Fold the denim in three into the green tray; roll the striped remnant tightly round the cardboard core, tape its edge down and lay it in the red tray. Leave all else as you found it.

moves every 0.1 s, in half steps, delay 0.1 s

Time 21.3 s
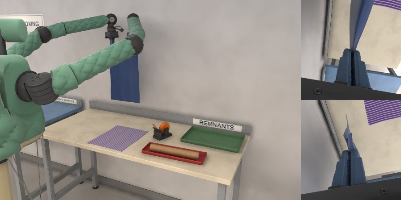C517 R470560768500600499451499413002e474538644 L428560791500600500451500413003e310528745

L496494493
R494494497
hold
hold
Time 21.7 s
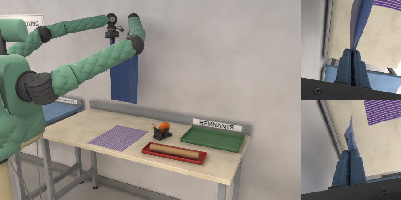C517 R471560767500600500451500413002e474538644 L428560790500600500451500413003e310528746

hold
hold
L497496497
hold
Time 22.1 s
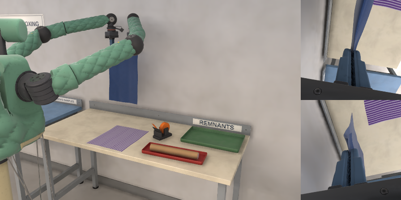C517 R470560767500600499451499413002e474538644 L428560791500600500451500413003e310528746

B500499500
B500496500
B500492500
B500488500
